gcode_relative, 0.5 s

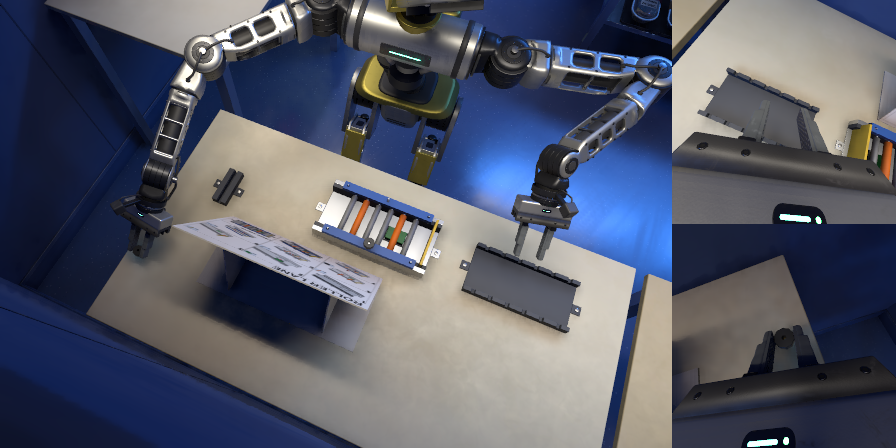R 681 -469 889, 71 -13 -69, -18 -98 1, 27. L 403 402 1001, 70 12 -71, 17 -99 0, 39. Base. Camera 889 117 1979, -37 -13 -92, -35 94 1

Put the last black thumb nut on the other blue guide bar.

T1 G91 G1 X-68.2 Y0.5 Z63.7 A0.1 B0.1 C6.5 S0.0
